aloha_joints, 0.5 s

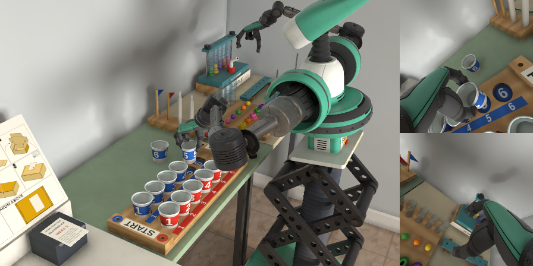R joints 52 93 -28 110 84 -66 20, 491 -422 309, 6 0 -100, 100 0 6, 82, tips 15 -1 124, 24 95 125, 6 95 126, -10 41 66, -22 39 60. L joints 64 76 -72 137 40 -70 68, 425 212 122, 0 0 -100, -100 0 0, 48, tips 15 -15 124, 24 -78 125, 7 -78 126, -10 -43 56, -22 -42 51. Torso joints 237. Base. Camera -322 1481 998, 42 -76 -49, -87 -50 2
[1.122, 1.326, -1.256, 2.398, 0.694, -1.215, 1.193, 0.50, 0.015, -0.015, 0.124, 0.024, -0.078, 0.125, 0.007, -0.078, 0.126, -0.010, -0.043, 0.056, -0.022, -0.042, 0.051, 0.908, 1.620, -0.496, 1.920, 1.465, -1.156, 0.352, 0.85, 0.015, -0.001, 0.124, 0.024, 0.095, 0.125, 0.006, 0.095, 0.126, -0.010, 0.041, 0.066, -0.022, 0.039, 0.060, 0.237, 0.000, 0.000, 0.000]

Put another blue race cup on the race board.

[1.061, 1.308, -1.293, 2.364, 0.600, -1.166, 1.223, 0.34, 0.016, -0.026, 0.123, 0.023, -0.074, 0.125, 0.007, -0.072, 0.125, -0.010, -0.042, 0.057, -0.022, -0.042, 0.051, 0.908, 1.621, -0.496, 1.920, 1.466, -1.156, 0.352, 0.86, 0.015, -0.001, 0.124, 0.024, 0.095, 0.126, 0.006, 0.095, 0.126, -0.010, 0.041, 0.065, -0.021, 0.039, 0.060, 0.237, 0.000, 0.000, 0.000]
